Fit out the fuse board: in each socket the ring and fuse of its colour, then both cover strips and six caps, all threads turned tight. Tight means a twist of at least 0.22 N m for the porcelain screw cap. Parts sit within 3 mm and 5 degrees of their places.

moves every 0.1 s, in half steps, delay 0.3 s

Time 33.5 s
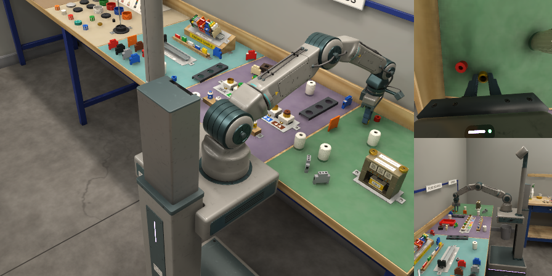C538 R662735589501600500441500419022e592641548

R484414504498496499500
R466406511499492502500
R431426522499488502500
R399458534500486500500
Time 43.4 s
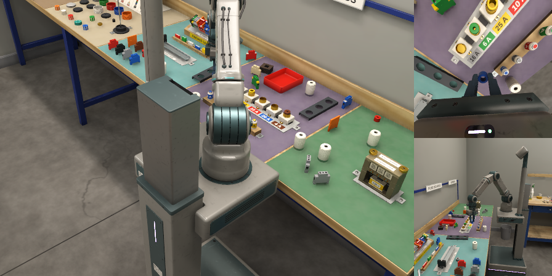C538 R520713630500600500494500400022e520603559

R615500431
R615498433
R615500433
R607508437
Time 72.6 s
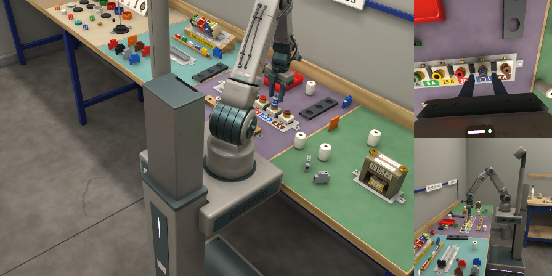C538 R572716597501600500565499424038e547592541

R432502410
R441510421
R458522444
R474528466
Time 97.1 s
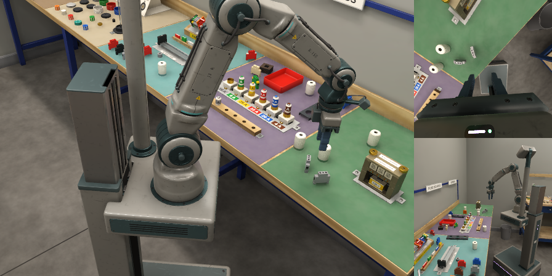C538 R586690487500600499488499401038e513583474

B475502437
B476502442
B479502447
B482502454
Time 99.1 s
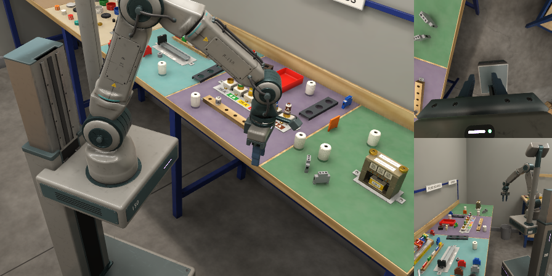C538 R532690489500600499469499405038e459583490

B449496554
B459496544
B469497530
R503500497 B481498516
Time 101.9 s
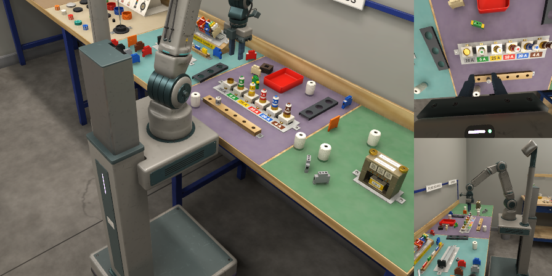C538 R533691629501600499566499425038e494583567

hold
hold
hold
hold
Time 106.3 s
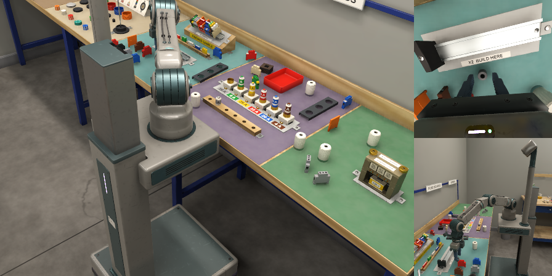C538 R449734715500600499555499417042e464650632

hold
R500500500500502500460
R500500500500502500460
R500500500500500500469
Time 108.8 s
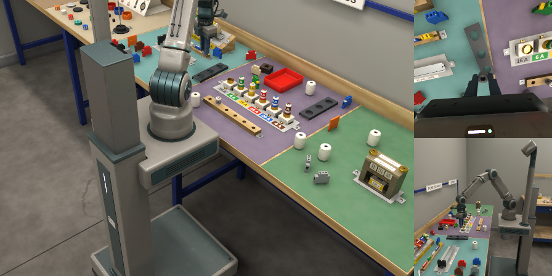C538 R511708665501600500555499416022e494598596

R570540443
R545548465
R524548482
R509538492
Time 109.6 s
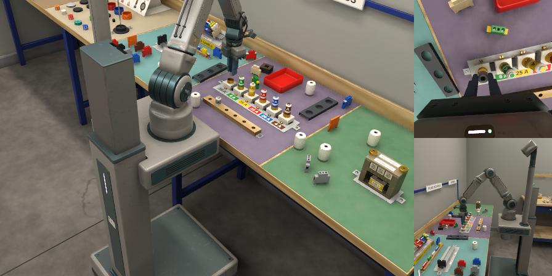C538 R532721647501600499555499416022e506599593

hold
hold
R496502499
R492504498
R492508498
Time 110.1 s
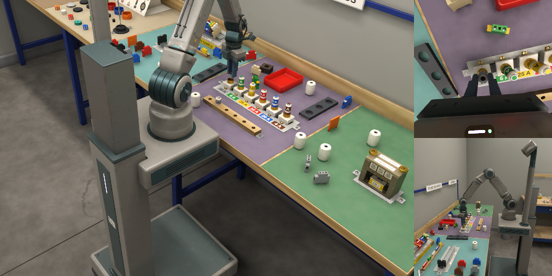C538 R532722647501600499555499416022e506599594

R498510499
R501510498
R501510498
R500512500
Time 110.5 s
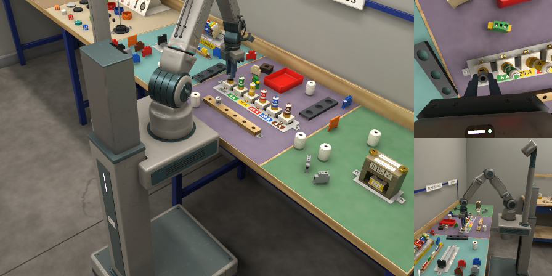C538 R531724647501600499555499416022e506600594

R500512500
R500512500
R500510500
R500506500
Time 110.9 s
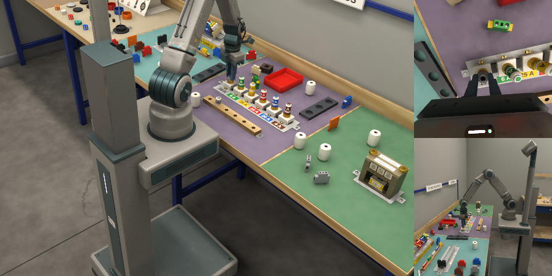C538 R531726647501600499555499416022e506601595

hold
hold
R500504500500500500518
hold
hold
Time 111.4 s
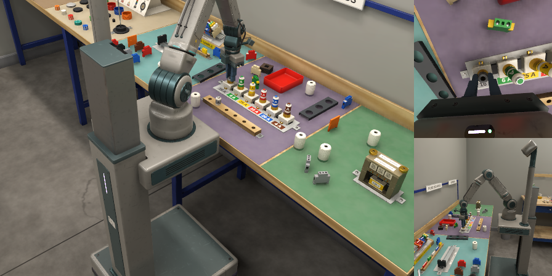C538 R531727647501600499555499416022e507602596

hold
R501482498500498500500
R499454498500496500500
R491432479502494501500
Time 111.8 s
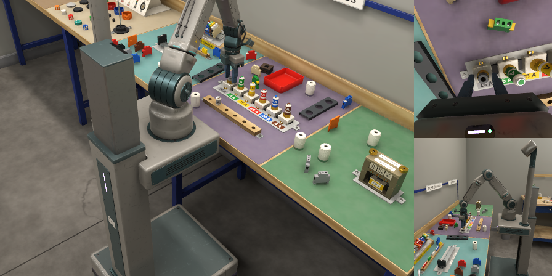C538 R531727647501600499555499416040e507602596

R480424445500494500500
R471438413500492500500
R461466389500492500500
R459492380500494500500
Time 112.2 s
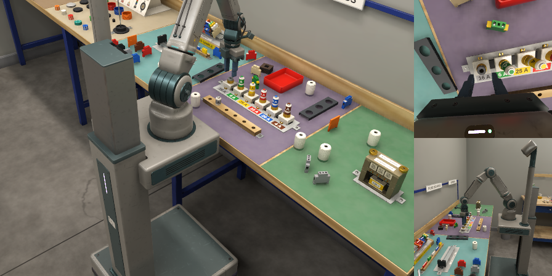C538 R528713639501600500559499419040e502594586

R459504382498494499500
R466514401498494501500
R476524431498494501500
R488530461500494500500
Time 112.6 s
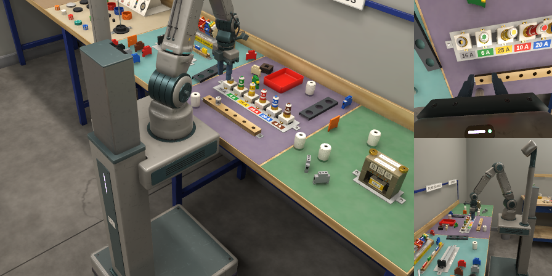C538 R520711617501600500562500422040e495584569

R494530484500496500500
R497522497
R500510500
hold
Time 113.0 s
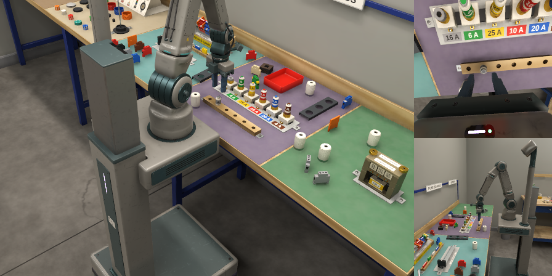C538 R517718607501600500565500424040e495583567

R500500500
hold
R500514500500500500497
R502536499
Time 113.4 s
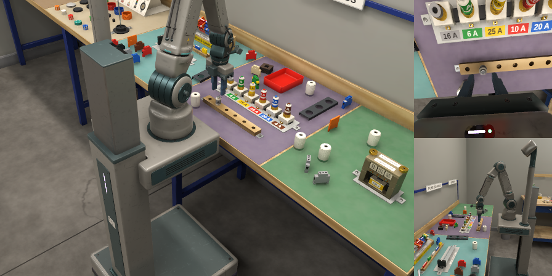C538 R517718607501600500565500424040e495584569

R502548499
R500548500
R500538500
R501528498
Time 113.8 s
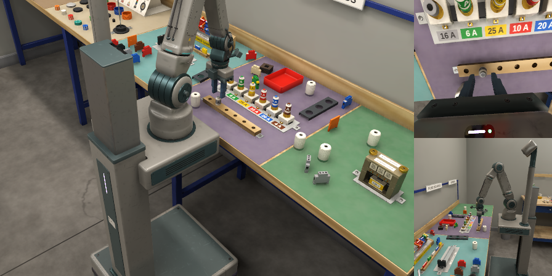C538 R517725607500600500565500424037e499587574

R501516498
R500506500
hold
hold
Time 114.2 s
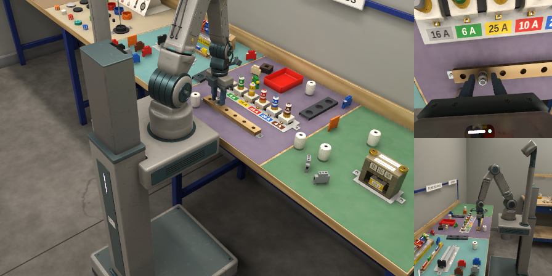C538 R517731607501600500565500424037e502590580

R500500500500500500463
hold
hold
hold
R500484500
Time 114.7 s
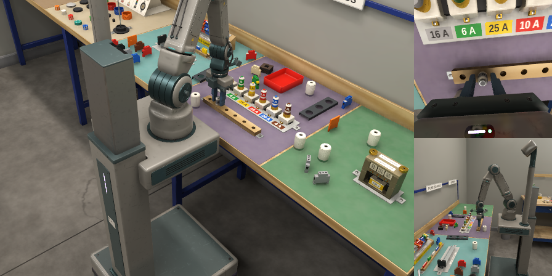C538 R517731607501600500565500424020e502590580

R500456500
R501424504
R505400512
R514402537498500501500
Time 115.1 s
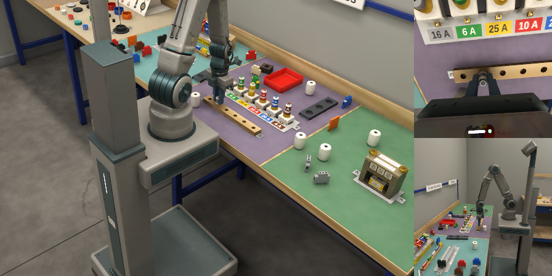C538 R517725607501600500565500424020e500588576

R526424576
R536456608
R541484620
R541506618
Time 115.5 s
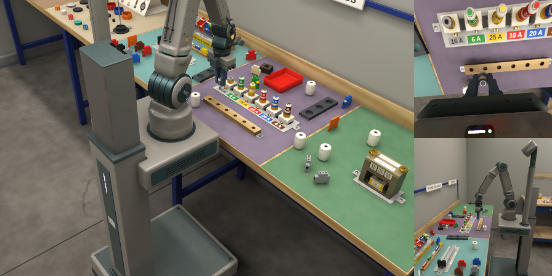C538 R521707619500600499565499424020e493583566

R538526608
R528540583
R515548548e532538547
R507546521
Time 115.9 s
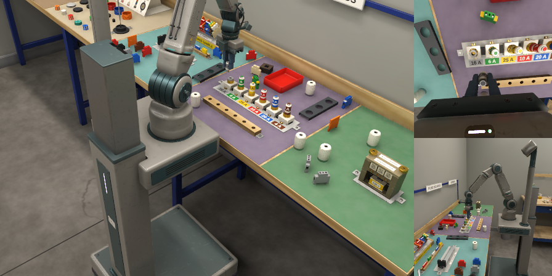C538 R528708640500600498565499424020e501591582

R504538507
R502524501
hold
hold
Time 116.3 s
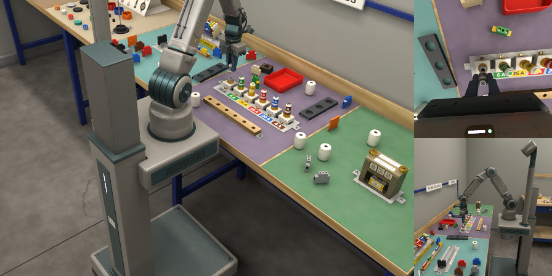C538 R531717647500600499565499424020e506597590

hold
R500500500
R500502500
R499504498
R499506498
R500510500
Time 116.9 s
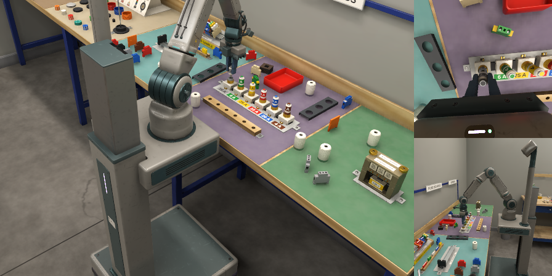C538 R531718647500600499565499424020e507598591

R502512501
R500512500
R500510500
R500510500
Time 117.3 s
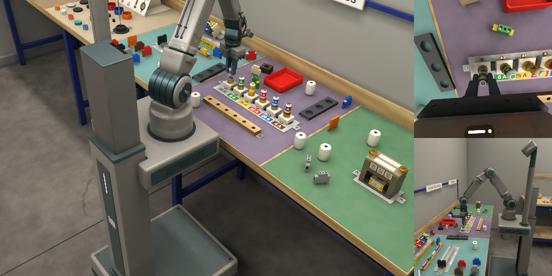C538 R531720647500600499565499424020e507599591

R500512500
R500510500
R500506500
R500504500502500501500
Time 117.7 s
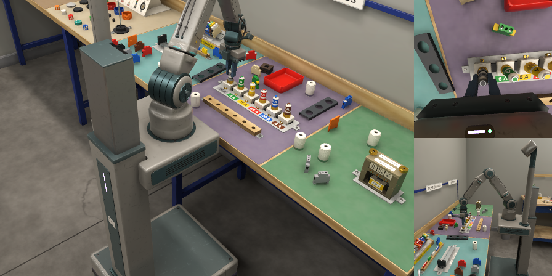C538 R531723647500600499565499424020e508600593

hold
R500504500500500500500
R500500500
hold
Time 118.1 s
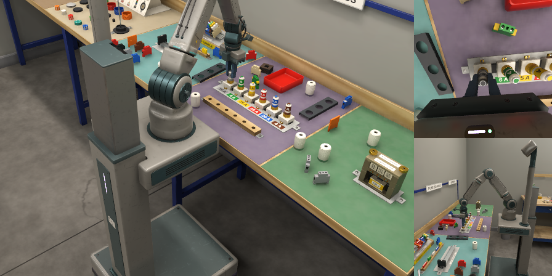C538 R531723647500600500565500424020e508600593

hold
hold
R500500500500500500536
hold
hold
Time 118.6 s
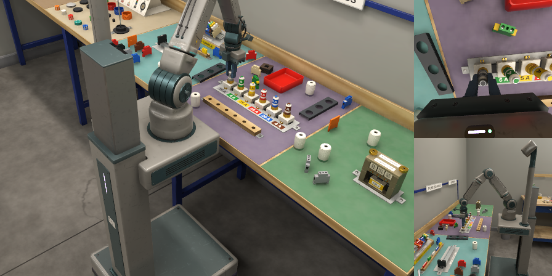C538 R531723647500600500565500424020e508600593

hold
R500498500
R500478500
R503450497
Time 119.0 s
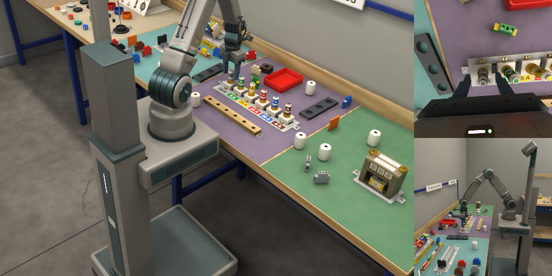C538 R531723647500600500565500424056e508600593

R532440484
R571448470
R603470459
R616488452
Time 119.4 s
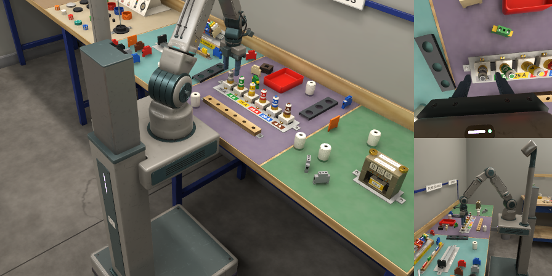C538 R535714645501600500565499424056e507596588

R621498447
R625500448
R623502448
R622502450501498498500
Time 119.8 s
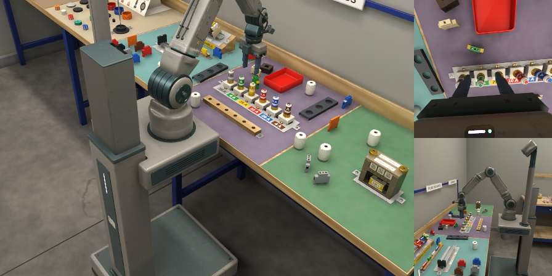C538 R557711636500600500565500424056e516597582

R622500450
R623500448
R621500447
R621502449
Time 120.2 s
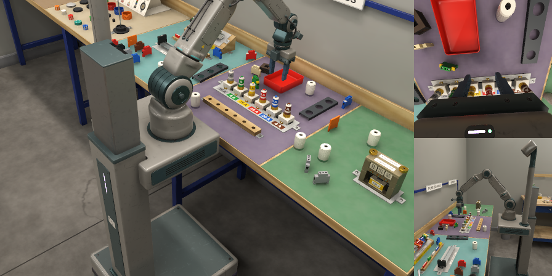C538 R586711624500600500566500425056e529603578

R614508451
R604518455
R576528467
R545538482
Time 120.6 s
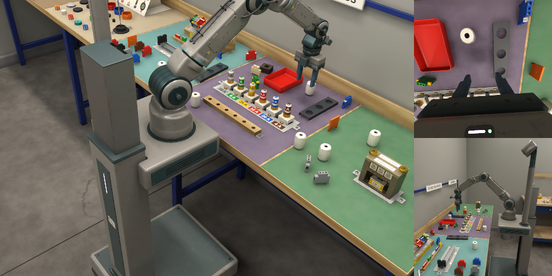C538 R609712615500600500566500425056e542613574

R519538493
R507530498
R500518500
hold
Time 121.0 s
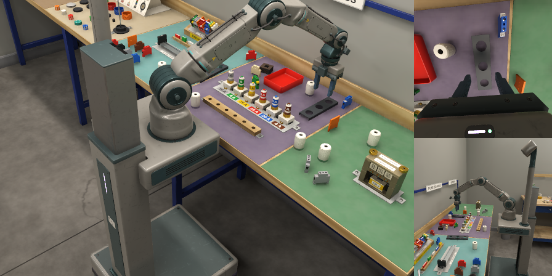C538 R620720610500600500566500425056e550622573

R500500500498498499500
hold
R500500500500500500500
R498502499500500500506
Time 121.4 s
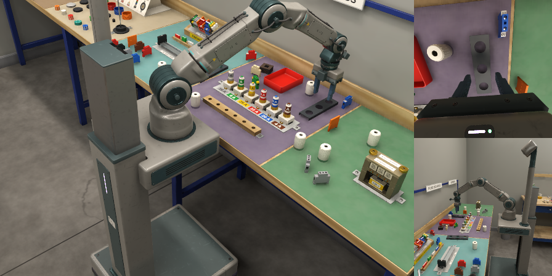C538 R620721610501600500566499425056e551623573

R498524501500502500500
R499550504
R499562504
R499556502
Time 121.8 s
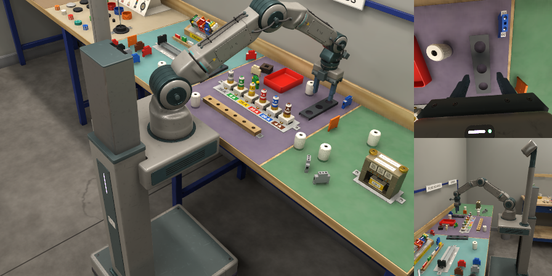C538 R620724610501600499566499425062e551624573

R498542499
R500530500
R500516500
hold
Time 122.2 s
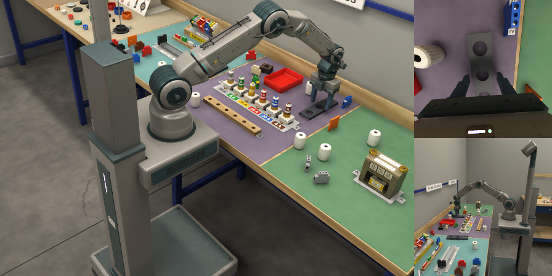C538 R620735610500600499566499425062e554630575

hold
R500500500500502500460
R500500500500502500460
R500500500500500500490
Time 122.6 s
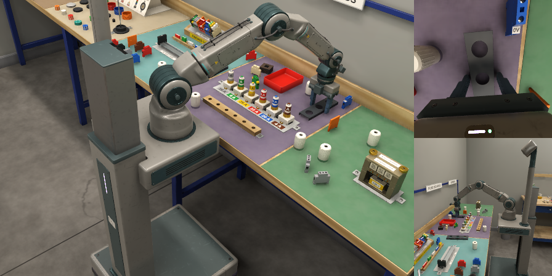C538 R620737610500600499566499425062e554631575

R500500500500500500490
R500498500500500500490
R500476500
R498446499500498500500
R492412498500480500500
R481392495500456500500
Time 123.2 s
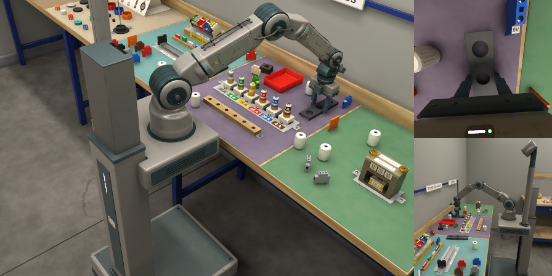C538 R620735610500600499565499424051e554630575

R448400485500434500500
R411422477500420500500
R385456474500414500500
R373482472498412501500
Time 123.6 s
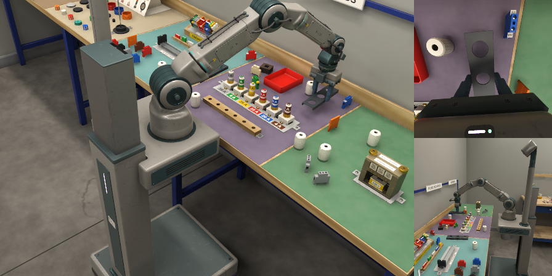C538 R617717609501600500580499440051e547616569

R375498471498412501500
R382502471499414502500
R403506477500414500500
R428508484500416500500
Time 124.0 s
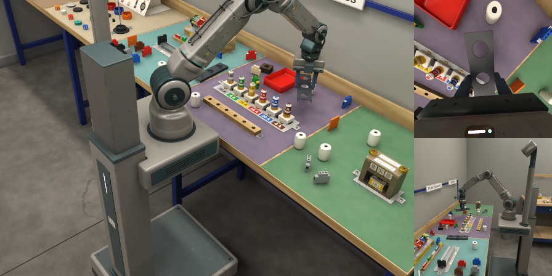C538 R589709603501600500600499509051e533599559

R459516490499438502500
R483520495499468502500
R494518500
hold
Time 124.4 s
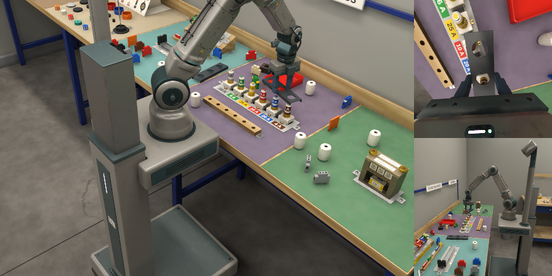C538 R574711599501600500581499558051e527593553

R500500500
hold
hold
R500520500
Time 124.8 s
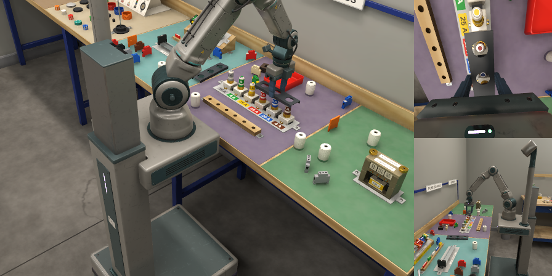C538 R572714598500600500576500565051e528594553

R499546502501498498500
R499556502
R500550500
R500538500
